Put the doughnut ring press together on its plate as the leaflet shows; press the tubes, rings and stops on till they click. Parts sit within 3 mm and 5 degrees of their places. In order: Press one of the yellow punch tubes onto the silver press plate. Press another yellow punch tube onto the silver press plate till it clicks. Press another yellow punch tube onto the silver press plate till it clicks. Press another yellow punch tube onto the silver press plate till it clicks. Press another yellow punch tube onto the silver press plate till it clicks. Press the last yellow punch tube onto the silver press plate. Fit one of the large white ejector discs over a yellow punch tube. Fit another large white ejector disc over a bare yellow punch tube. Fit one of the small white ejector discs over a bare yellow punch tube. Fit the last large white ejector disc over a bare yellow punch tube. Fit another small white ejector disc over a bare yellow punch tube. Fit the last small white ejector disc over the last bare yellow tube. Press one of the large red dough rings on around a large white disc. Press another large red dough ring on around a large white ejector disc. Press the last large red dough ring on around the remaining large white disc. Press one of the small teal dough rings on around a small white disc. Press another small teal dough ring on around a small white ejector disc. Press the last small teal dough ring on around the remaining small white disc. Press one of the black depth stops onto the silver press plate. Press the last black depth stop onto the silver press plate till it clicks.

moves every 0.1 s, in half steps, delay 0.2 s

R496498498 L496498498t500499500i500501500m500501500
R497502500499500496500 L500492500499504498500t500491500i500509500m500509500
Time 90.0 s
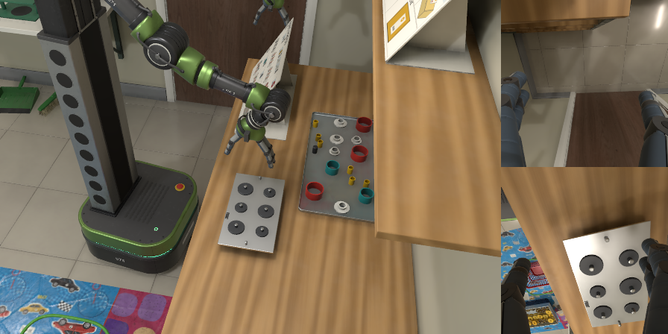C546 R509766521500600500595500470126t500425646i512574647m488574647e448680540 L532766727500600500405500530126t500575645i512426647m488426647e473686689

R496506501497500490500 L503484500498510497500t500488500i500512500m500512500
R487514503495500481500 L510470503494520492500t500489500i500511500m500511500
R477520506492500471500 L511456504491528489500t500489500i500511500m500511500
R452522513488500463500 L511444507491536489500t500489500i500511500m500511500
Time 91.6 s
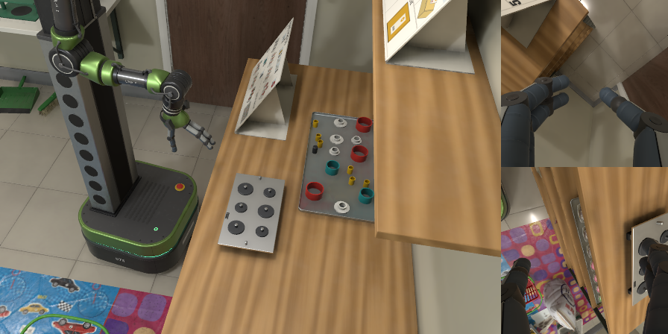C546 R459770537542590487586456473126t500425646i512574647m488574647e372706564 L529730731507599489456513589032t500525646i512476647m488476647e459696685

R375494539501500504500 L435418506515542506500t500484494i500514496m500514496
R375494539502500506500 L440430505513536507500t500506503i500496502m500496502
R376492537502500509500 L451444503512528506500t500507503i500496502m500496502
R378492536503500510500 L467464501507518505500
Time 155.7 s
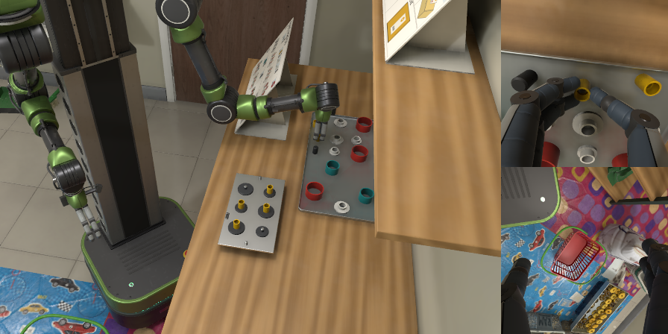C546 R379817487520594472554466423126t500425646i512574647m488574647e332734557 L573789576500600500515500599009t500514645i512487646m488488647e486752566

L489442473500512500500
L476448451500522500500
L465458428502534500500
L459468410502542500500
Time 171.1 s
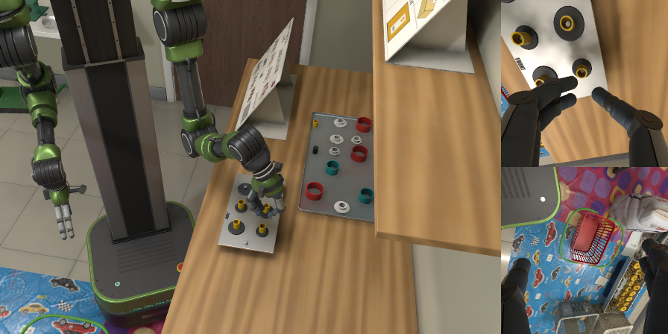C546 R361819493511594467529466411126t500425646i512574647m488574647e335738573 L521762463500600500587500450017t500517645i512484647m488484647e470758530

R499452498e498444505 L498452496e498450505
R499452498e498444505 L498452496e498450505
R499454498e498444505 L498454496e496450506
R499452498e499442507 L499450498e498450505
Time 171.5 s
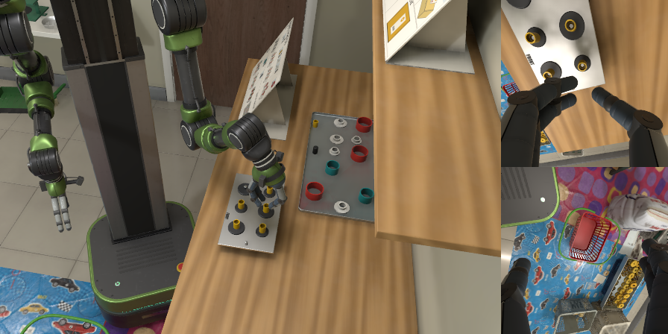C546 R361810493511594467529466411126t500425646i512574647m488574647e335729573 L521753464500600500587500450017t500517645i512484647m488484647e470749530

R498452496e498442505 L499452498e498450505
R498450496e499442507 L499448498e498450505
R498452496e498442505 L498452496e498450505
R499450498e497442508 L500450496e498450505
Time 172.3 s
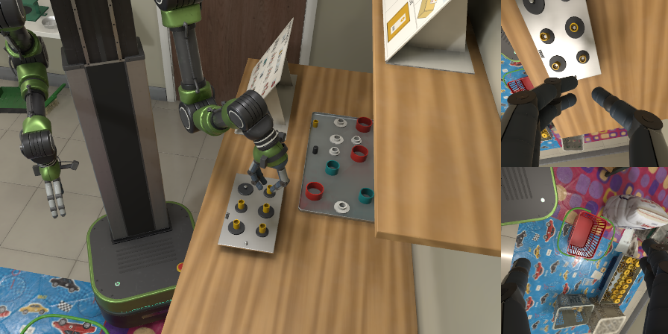C546 R361792493511594467529466411126t500425646i512574647m488574647e335711573 L521735463500600500587500450017t500517645i512484647m488484647e471731530

R499450498e499442507 L499450498e496450506
R499452498e499442507 L499450498e496450506
R498450496e497442508 L499450498e496450506
R498452496e497442508 L498450496e496450506
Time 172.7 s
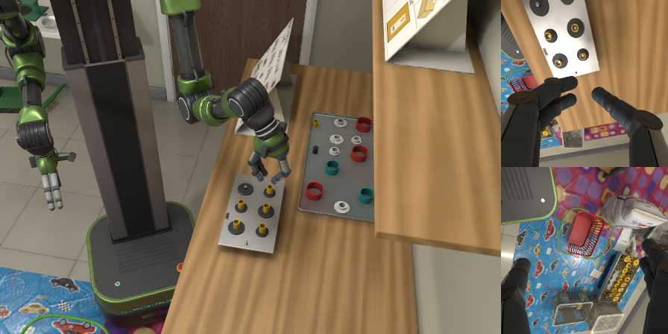C546 R361783493511594467529466411126t500425646i512574647m488574647e335702573 L521726463500600500587500450017t500517645i512484647m488484647e471722530

R498452496e498442505 L498452496e497450508
R499458498e498442505 L498458496e494450511
R499468498e498448505 L498468496e493456514
R499480498e498462505 L498480496e492470512
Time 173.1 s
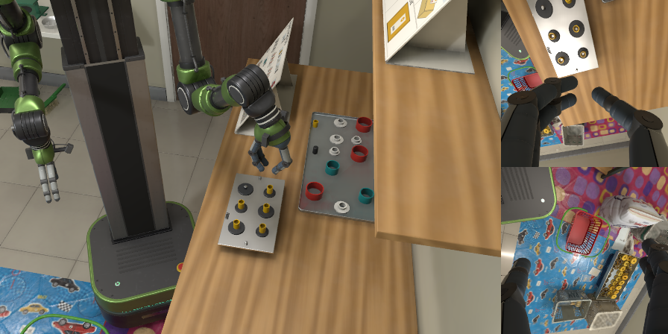C546 R361774493511594467529466411126t500425646i512574647m488574647e335694573 L521717464500600500587500450017t500517645i512484647m488484647e471713530

hold
hold
hold
L505508511500494500500t500502500i500498500m500498500
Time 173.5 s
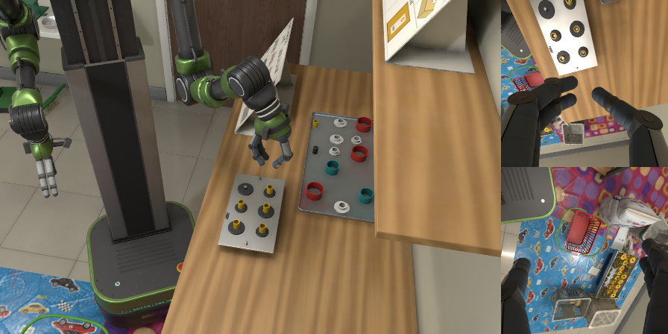C546 R361769493511594467529466411126t500425646i512574647m488574647e335687572 L521712463500600500587500450017t500517645i512484647m488484647e470707531

L515520528500486500500t500504500i500497500m500496500
L525536552500474500500m500497500
L534546570500464500500
L539554581500456500500
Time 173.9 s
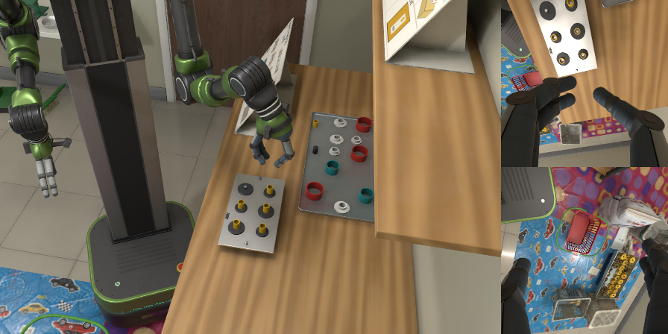C546 R361769493511594467529466411126t500425646i512574647m488574647e335687572 L522714466499600500589500454021t500520645i512482647m488481647e469707532

L541556582502454499500
L540554581502454499500
L538552580502454499500
L534552577502452499500
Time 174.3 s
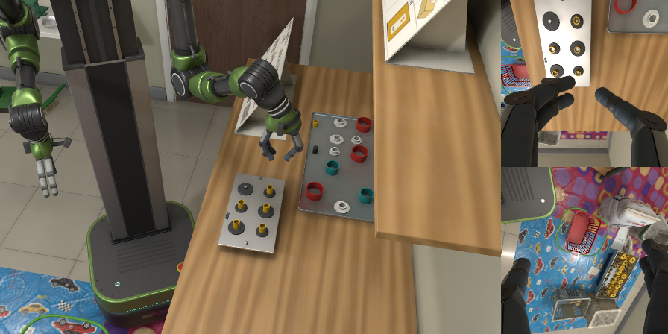C546 R361769493511594467529466411126t500425646i512574647m488574647e335687572 L529723481499600499598501478024t500521645i512481647m488481647e466709541

L533552575502452499500
L533550575502452499500
L534548572502454499500
L532548571502454499500
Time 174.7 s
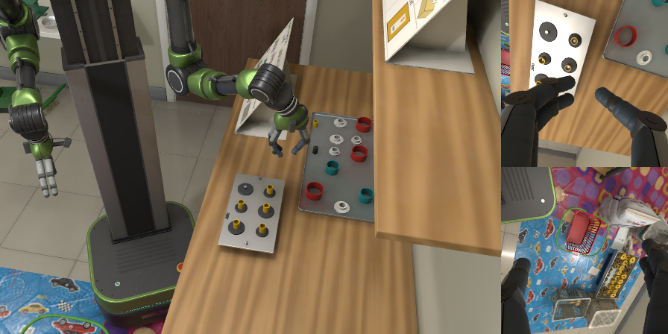C546 R361769493511594467529466411126t500425646i512574647m488574647e335688572 L536732494499600499600501506024t500521645i512481647m488481647e462709546

L531546569502454499500
L529546570502454499500
L529546570502452499500
L528546568502452499500
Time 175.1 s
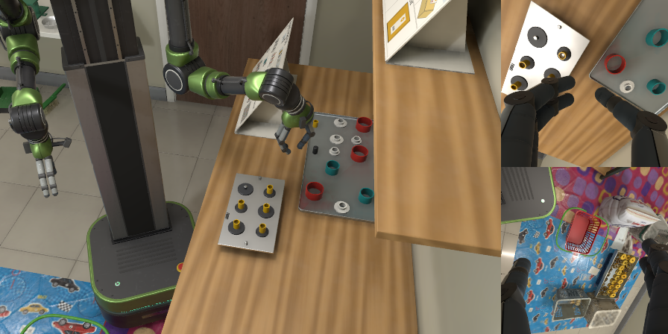C546 R361769493511594467529466411126t500425646i512574647m488574647e335688572 L541740507499600499594501533024t500521645i512481647m488481647e460709549

L528546568502452499500
L528544568502454499500
L528544568502454499500
L528544568502454499500
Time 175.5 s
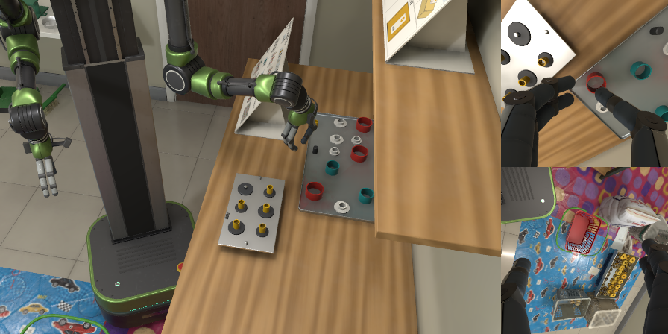C546 R361769493511594467529466411126t500425646i512574647m488574647e335688572 L547747520499600500581501559024t500521645i512481647m488481647e459709549

L527546569502454499500
L527546569502454499500
L527546569502454499500
L526544572502452499500
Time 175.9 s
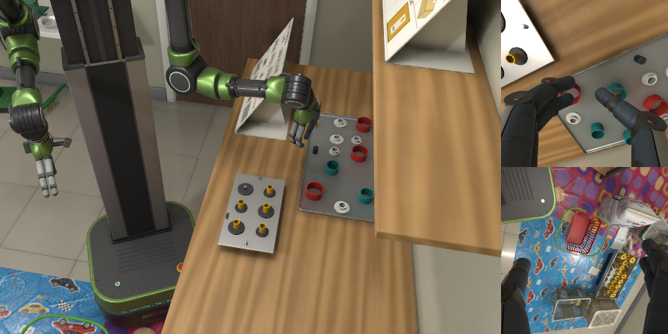C546 R361769493511594467529466411126t500425646i512574647m488574647e335688572 L551754530499600500565501576024t500521645i512481647m488481647e461709548

L526544572502452499500
L526546574500452500500
L525548574500454500500
L525546576502454499500
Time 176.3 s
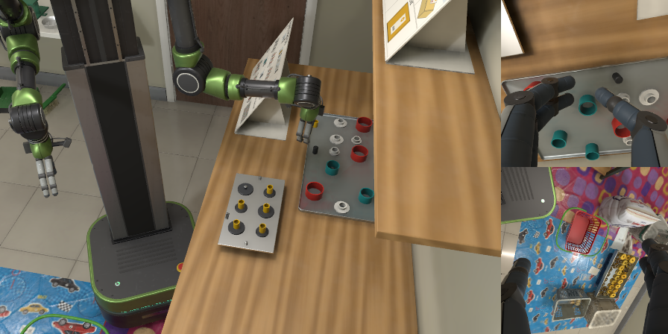C546 R361769493511594467529466411126t500425646i512574647m488574647e335688572 L556763545500600500537500593024t500521645i512481647m488481647e466709547

L525544576502454499500
L526542578502452499500
L525540581502454499500
L526536583502454499500
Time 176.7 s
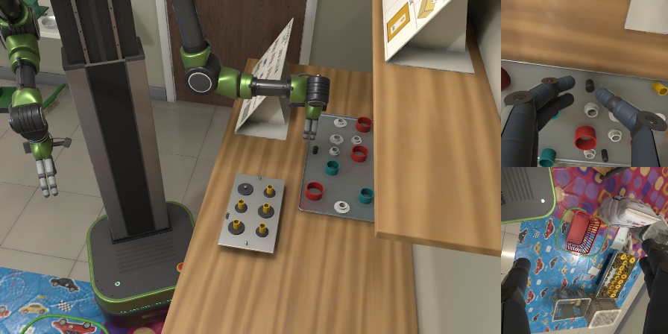C546 R361769493511594467529466411126t500425646i512574647m488574647e335688572 L561771558500600500510501599024t500521645i512481647m488481647e473708548

L528530586502454499500
L529522590500452500500
L528518593500452500500
L527516595500454500500
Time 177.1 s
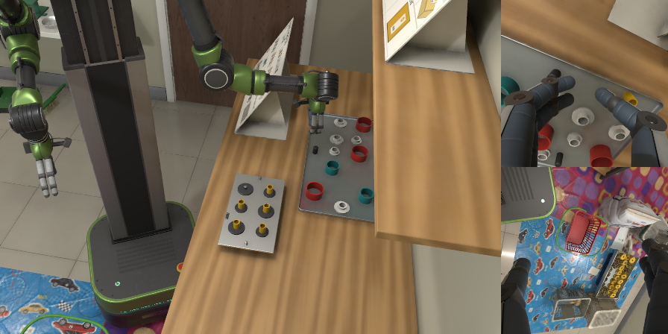C546 R361769493511594467529466411126t500425646i512574647m488574647e335688572 L566777573500600500482500598024t500521645i512481647m488481647e483706550

L526518593502458499500
L521522576502466499500
R498502496 L516524554502476499500
L508520527
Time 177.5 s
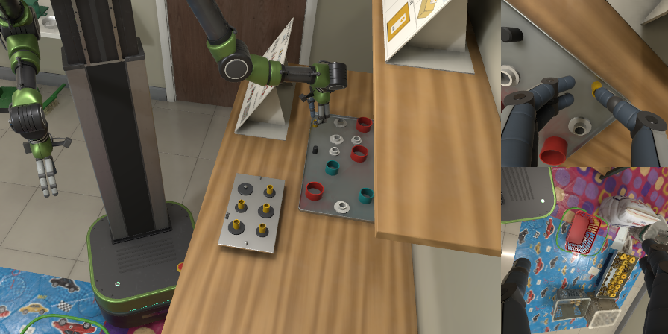C546 R361769493511594467529466411126t500425646i512574647m488574647e335688572 L571780590500600499457501590024t500521645i512481647m488481647e496702556

hold
hold
hold
hold
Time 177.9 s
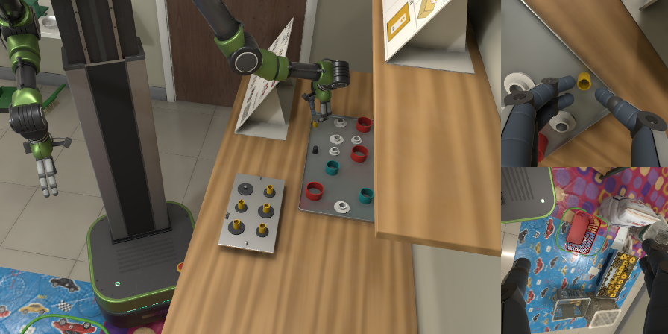C546 R361769493511594467529466411126t500425646i512574647m488574647e336688572 L572783595500600500450500586024t500521645i512481647m488481647e502698560

L499500498
L499504498
L497514499
L497522499
L497528499
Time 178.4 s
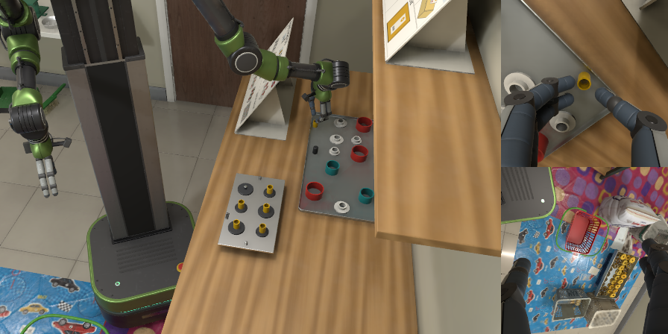C546 R361769493511594467529466411126t500425646i512574647m488574647e335688572 L572783595500600500450500587024t500521645i512481647m488481647e502698560

L497528499
L497524499
L497518497t500495500i500506500m500505500
L499510498
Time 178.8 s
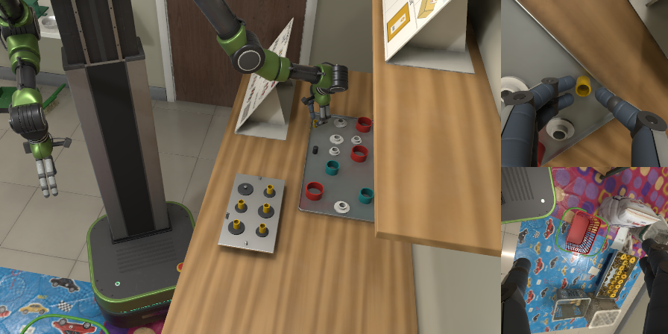C546 R361769493511594467529466411126t500425646i512574647m488574647e335688572 L572787595500600500450500587024t500521645i512481647m488481647e504697560

Li500506500m500505500
L501502497t500495500i500506500m500505500
Lt500495500i500506500m500505500
Lt500501500i500501499m500505500
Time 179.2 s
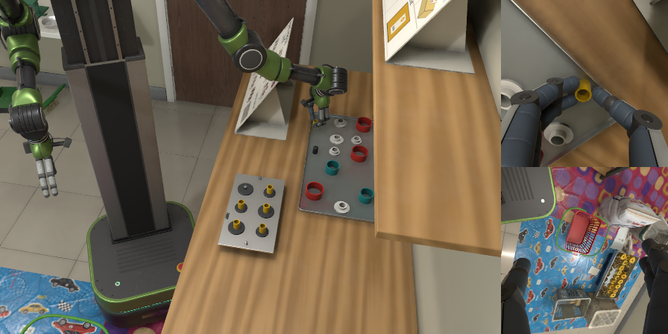C546 R361769493511594467529466411126t500425646i512574647m488574647e336688572 L572790595500600500450500587015t500517645i512486647m488485647e505696561

Lt500499500i500503499m500501500
Lt500495498i500505498m500503498
L497490497t500492497i500507498m500504498
L497472497
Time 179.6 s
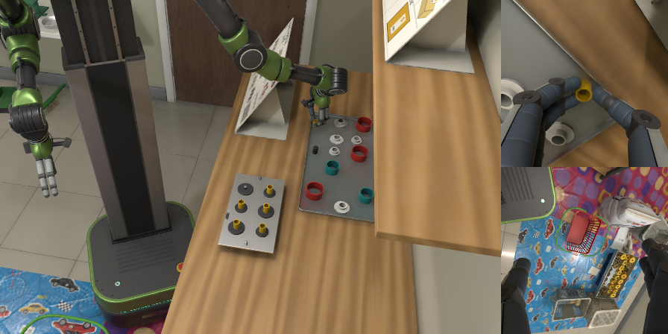C546 R361769493511594467529466411126t500425646i512574647m488574647e335688572 L572790595500600500450500587011t500516646i512488647m488488647e506696561

L498454495
L498444490500502500500
L492446473501510502500
L486452445501522502500i500507497
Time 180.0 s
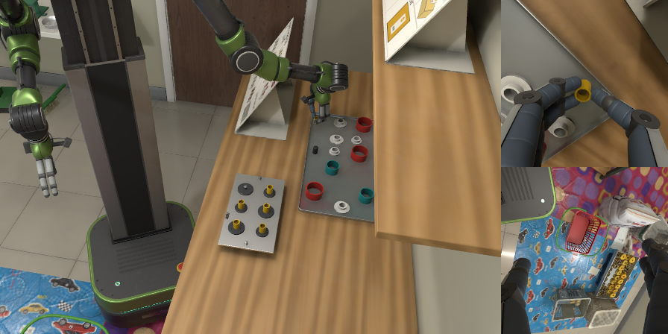C546 R361769493511594467529466411126t500425646i512574647m488574647e335688572 L572785595500600500450500587009t500515645i512488647m488488647e503698560

L479464418500534500500t500493498i500508497m500505498
L473472400500542500500m500506498
L468478394500546500500t500492497i500508497
L461482393500548500500
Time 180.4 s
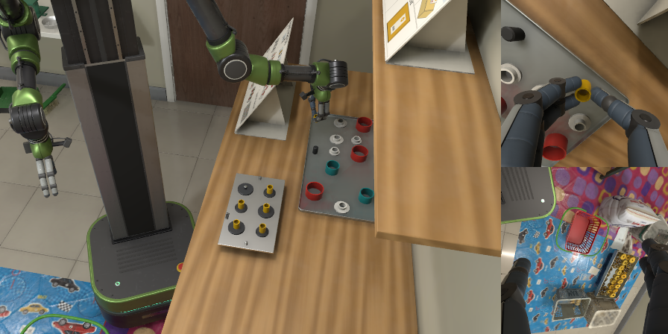C546 R361769493510594467529466411126t500425646i512574647m488574647e335688572 L570777586500600500462500593009t500515645i512488647m488488647e495702556

L455486395500548500500
L448488398500548500500t500492497i500509497
L442490403500546500500
L434490407498546501500
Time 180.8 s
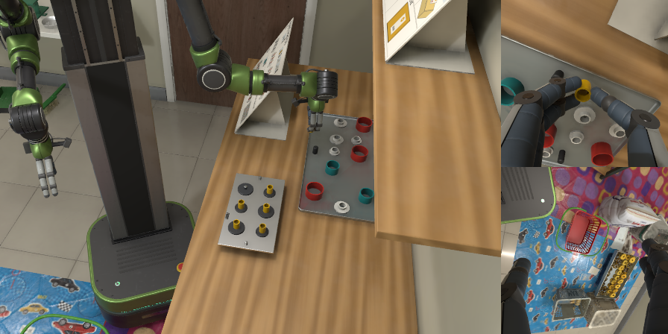C546 R361769493510594467529466411126t500425646i512574647m488574647e335688572 L563774568500600500490500599009t500514645i512488647m488489647e481707550

L428490412498546501500
L422488414498548501500
L419490418500548500500
L417490421500548500500
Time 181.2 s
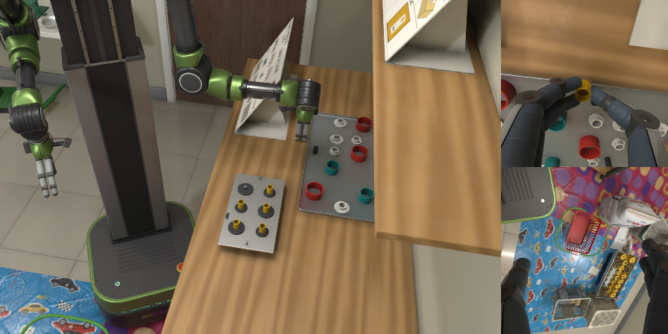C546 R361769493510594467529466411126t500425646i512574647m488574647e335688572 L552772552500600500518500598009t500514645i512488647m488489647e467709548

L416492424498546501500
L416494424498546501500
L416496424498546501500
L417498421500546500500
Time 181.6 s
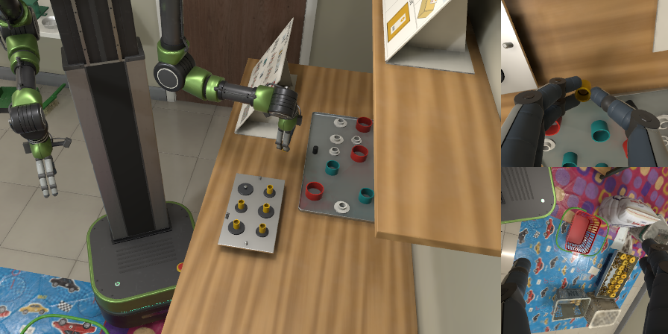C546 R361769493510594467529466411126t500425646i512574647m488574647e335688572 L539770540500600501542499591009t500514645i512488647m488489647e452709552

L418500420498548501500
L421502417498548501500
L424506413498548501500
L427508410498546501500
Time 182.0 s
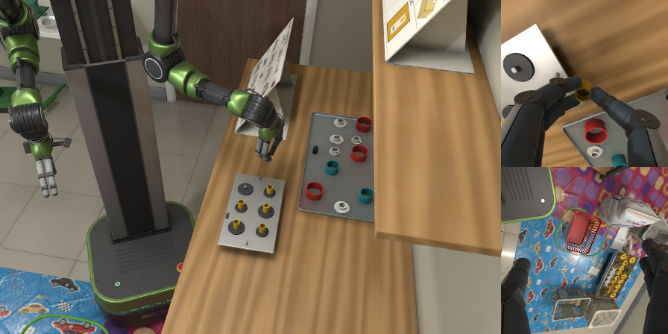C546 R361769493511594467529466411126t500425646i512574647m488574647e335688572 L523769526500600501568499574009t500514645i512488647m488489647e443707560

L433514414498544501500
L443520422498538501500
L458528440501530502500
L477534462
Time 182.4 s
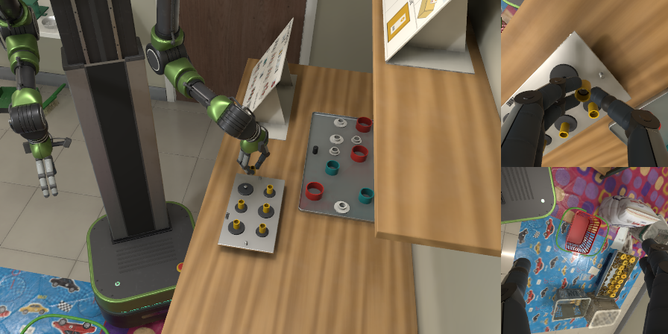C546 R361769493511594467529466411126t500425646i512574647m488574647e335688572 L511770511500600500585499552009t500514645i512488647m488489647e444706568

L490530483
L497520493498502501500
hold
hold
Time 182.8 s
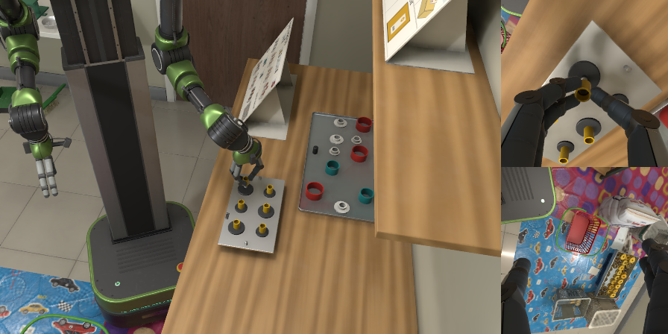C546 R361769493511594467529466411126t500425646i512574647m488574647e335688572 L507775505500600501590500543009t500514645i512488647m488489647e447707568

L499502498
hold
L500504500501500502500
L501506502500500509500
L503508501500500511500
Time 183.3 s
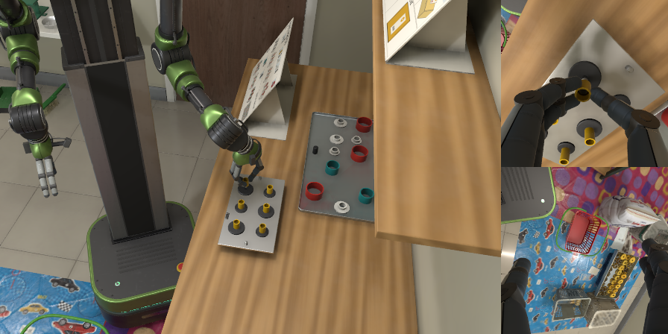C546 R361769493511594467529466411126t500425646i512574647m488574647e335688572 L507776505500600500590500543009t500514645i512488647m488489647e447707568

hold
L501508497
L498512496501500502500
L498516496
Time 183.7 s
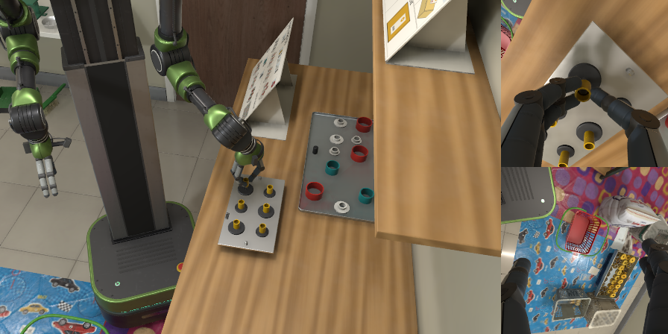C546 R361769493511594467529466411126t500425646i512574647m488574647e335688572 L507776506495600500590505543009t500514645i512488647m488489647e447707567

L499520498
L499520498t500496499i500505498m500503499
L499516498t500501500i500501500m500501500
Lt500502500i500498500m500498500
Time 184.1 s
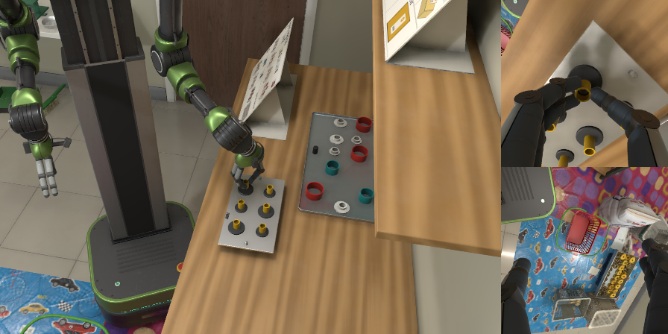C546 R361769493511594467529466411126t500425646i512574647m488574647e335688572 L507779506494600500590505543009t500514645i512488647m488489647e447707566

L498502496t500502500i500497500m500497500
L498492496500500496500t500502500i500497500m500497500
L498478496500500491500
L497472499500500489500i500496500m500497500
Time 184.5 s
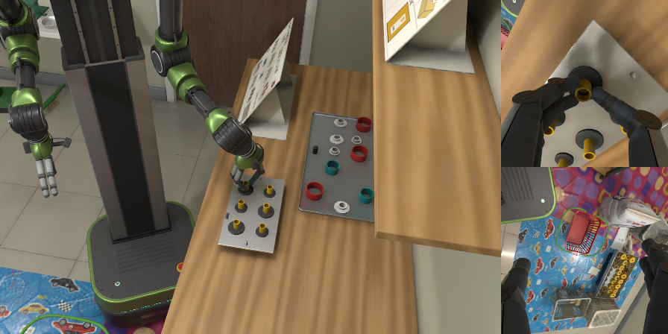C546 R361769493511594467529466411126t500425646i512574647m488574647e335688572 L507780506494600500590505543014t500517645i512486647m488487647e447707566

L497478499t500499500i500498499m500498500
L497490499500500496500t500495500i500507499m500506500
L499502498i500507499m500505500
L499506498t500495500m500506500
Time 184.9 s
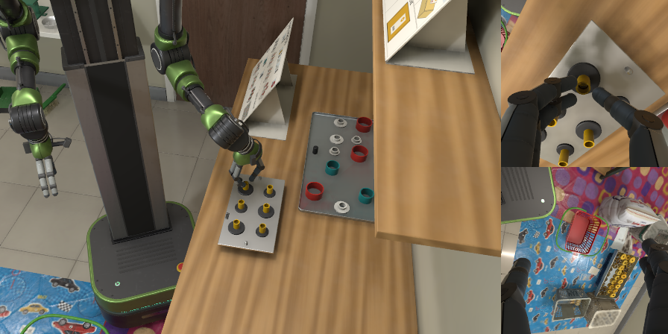C546 R361769493511594467529466411126t500425646i512574647m488574647e335688572 L507776506499600500590501543017t500517645i512483647m488484647e447707568

L501508497t500495500i500505500m500506500
L498512496t500495500i500505500m500506500
L499522498t500495500i500505500m500506500
L499532498t500495500i500500501m500501499
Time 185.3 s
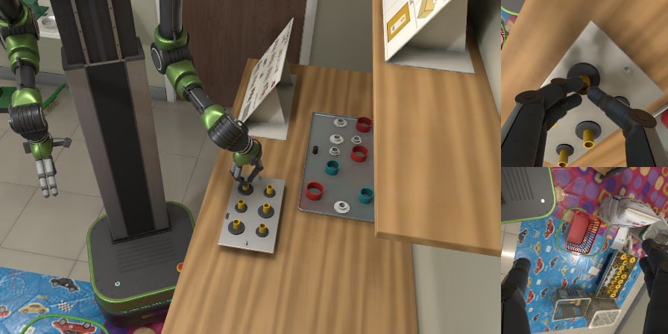C546 R361769493511594467529466411126t500425646i512574647m488574647e335688572 L507777506500600500590500543003t500511645i512491647m488491647e447707568

L502540499t500498499i500501500m500503499
L502544499t500495497i500503499m500505497
Lt500494497i500505499m500507497
L502530499t500493497i500506500
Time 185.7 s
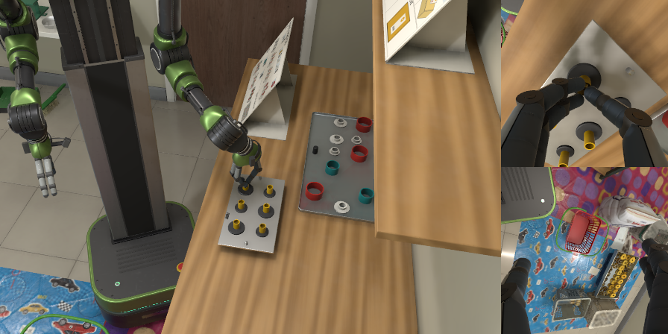C546 R361769493511594467529465411126t500425646i512574647m488574647e335687572 L507777506500600500590500543000t500508645i512492645m488493647e447707568

L502512499i500506500m500507497
L500492500t500494498i500503500m500506497
L499472498t500501500i500496502m500500499
L499464498t500507501i500490502m500493499
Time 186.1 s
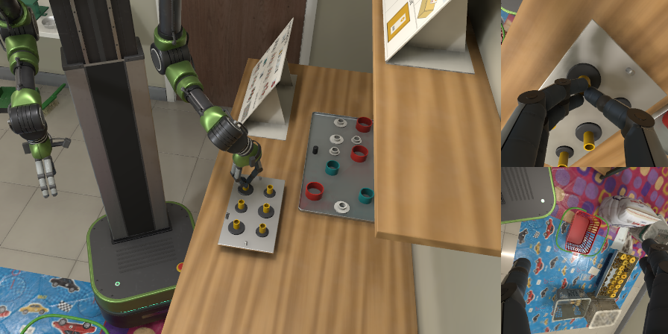C546 R361769493511594467529466411126t500425646i512574647m488574647e335688572 L507778506500600500590500543000t500508644i512496644m488493647e447707568

Lt500511502i500488502m500490500
hold
L497498499
hold
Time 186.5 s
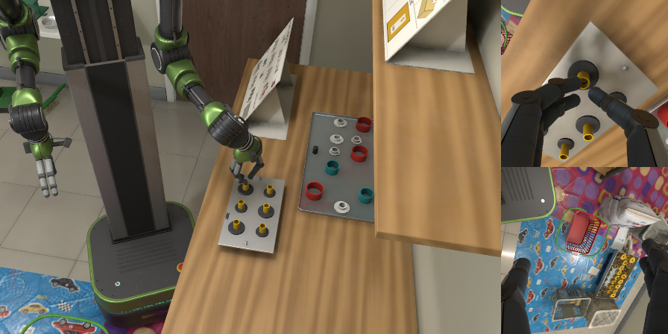C546 R361769493511594467529466411126t500425646i512574647m488574647e335688572 L507773506500600500590500543011t500515645i512486646m488487646e447707569

hold
L519500494500502500500t500506500i500494500m500494500
L542498492500506500500
L579498486500510500500
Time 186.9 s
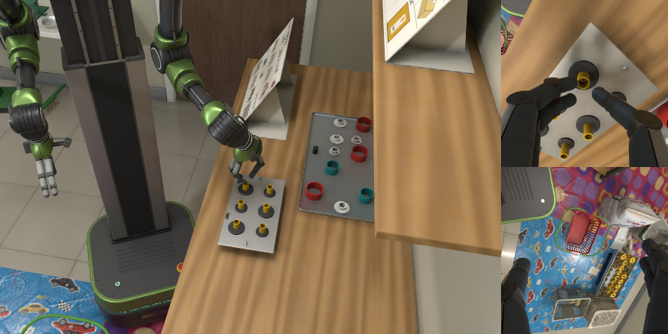C546 R361769493511594467529466411126t500425646i512574647m488574647e335688572 L507773506500600500590500543017t500518646i512483646m488484646e446707569

L606498483500514500500
L628500478500516500500
L637500478501518497500
L639500477501518497500
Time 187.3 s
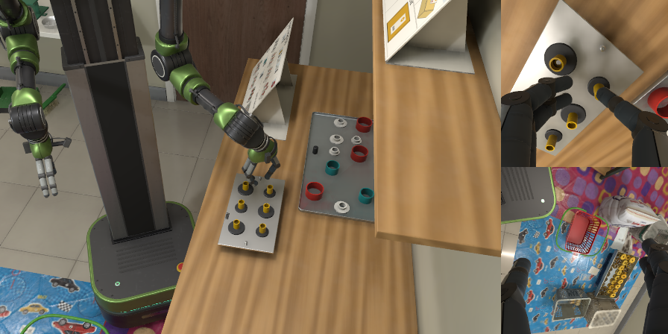C546 R361769493511594467529466411126t500425646i512574647m488574647e335688572 L521772504499600500593501537028t500523646i512478646m488478646e448708562

L640500479501520497500
L638502480499520498500
L638504480499518498500
L638508480499518498500
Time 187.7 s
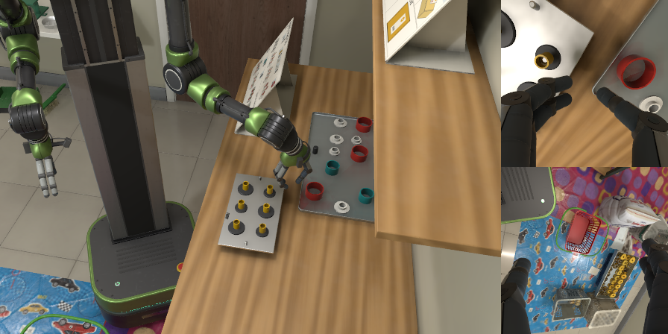C546 R361769493511594467529466411126t500425646i512574647m488574647e335688572 L545772501499600500596501527029t500523646i512478646m488478646e460709549

L637514478499518498500
L631528479501518497500
L618542480501516497500
L586552486499512498500
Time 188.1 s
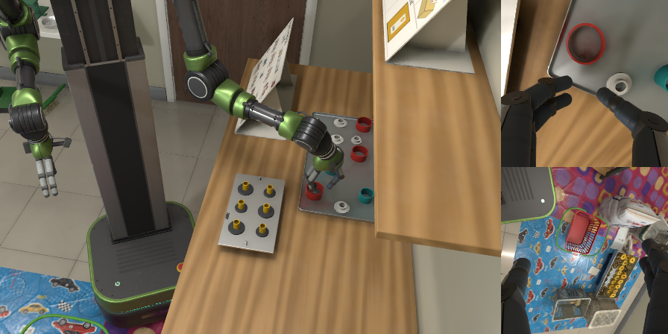C546 R361769493511594467529466411126t500425646i512574647m488574647e335688572 L569774498499600500599501516029t500523646i512478646m488478646e477707538

L551552491
L519538494
hold
L498506496
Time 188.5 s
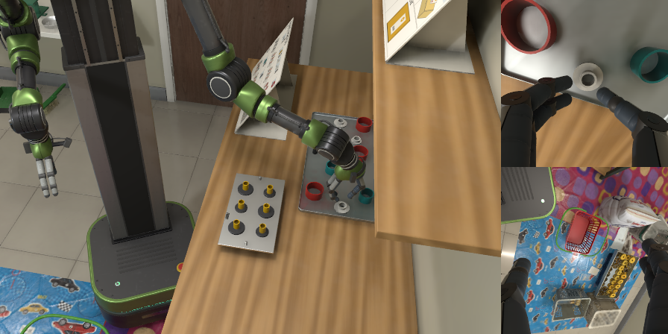C546 R361769493511594467529466411126t500425646i512574647m488574647e335687572 L584782496499600500600501509029t500523646i512478646m488478646e493701531

L498502496502500499500
hold
hold
L504508498
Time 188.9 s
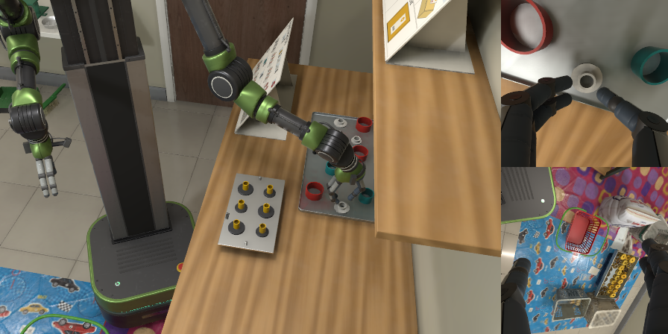C546 R361769493511594467529466411126t500425646i512574647m488574647e335687573 L584783496500600500600500509029t500523646i512478646m488478646e494701531

L508514499
L508522499
L505528498
L501534497
